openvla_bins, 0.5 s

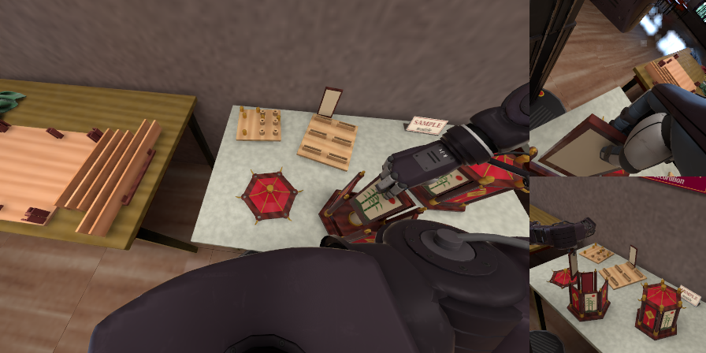R 255 31 360, 2 47 88, -97 21 -9, 6, tips 12 28 105, 20 45 106, 5 47 106, -8 35 50, -18 34 45. Base. Camera 692, 0 -47 -88

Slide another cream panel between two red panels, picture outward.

128 162 193 129 130 131 0 128 128 128 128 128 128 128 128 128 128 128 128 128 128 128 128 128 128
